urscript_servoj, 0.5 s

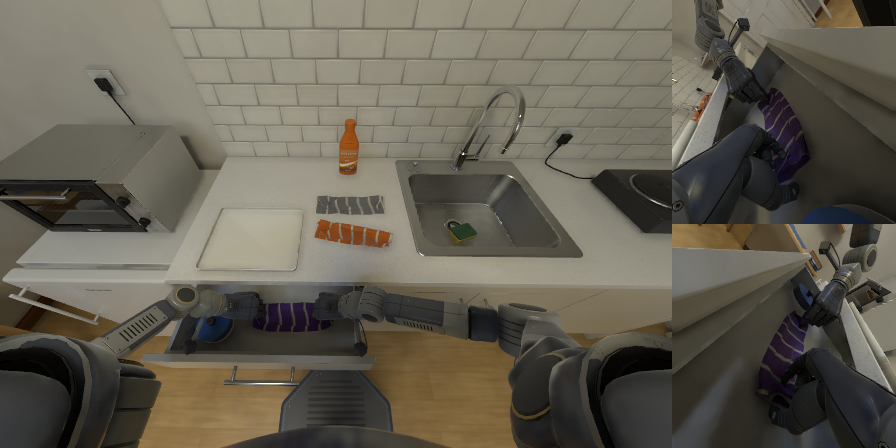R joints 45 40 -123 88 37 -26 -25, 333 30 784, 25 3 -97, 1 100 4, 22, tips 15 21 124, 15 72 125, 6 43 74, -10 40 66, -22 39 60. L joints 91 56 -128 82 108 -44 -117, 336 265 785, 25 -4 -97, 1 100 -4, 22, tips 15 -21 125, 15 -73 125, 6 -44 74, -10 -40 66, -21 -39 60. Torso joints 685. Base. Head 0 52. Camera 108 1 1540, 62 0 -78, 0 -100 0
servoj([0.7838, 0.6945, -2.1496, 1.5367, 0.6510, -0.4620, -0.4336]) # right
rq_move(197) # right
set_thumb([0.015, 0.021, 0.124]) # right
set_index([0.015, 0.072, 0.125]) # right
set_middle([0.006, 0.043, 0.074]) # right
set_ring([-0.010, 0.040, 0.066]) # right
set_little([-0.022, 0.039, 0.060]) # right
servoj([1.5851, 0.9829, -2.2264, 1.4322, 1.8845, -0.7727, -2.0469]) # left
rq_move(196) # left
set_thumb([0.015, -0.021, 0.125]) # left
set_index([0.015, -0.073, 0.125]) # left
set_middle([0.006, -0.044, 0.074]) # left
set_ring([-0.010, -0.040, 0.066]) # left
set_little([-0.021, -0.039, 0.060]) # left
set_torso([0.685])
set_base([0.000, 0.000, 0.0000])
set_head([-0.0012, 0.8996])

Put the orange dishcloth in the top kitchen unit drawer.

servoj([0.8503, 0.7232, -2.1856, 1.6227, 0.6335, -0.4980, -0.4144]) # right
rq_move(198) # right
set_index([0.015, 0.073, 0.125]) # right
set_middle([0.006, 0.043, 0.075]) # right
set_little([-0.021, 0.039, 0.060]) # right
servoj([1.6258, 1.0318, -2.2275, 1.4884, 1.8935, -0.7937, -2.0378]) # left
rq_move(197) # left
set_thumb([0.015, -0.021, 0.124]) # left
set_ring([-0.010, -0.040, 0.067]) # left
set_little([-0.021, -0.040, 0.059]) # left
set_base([0.000, 0.000, -0.0002])
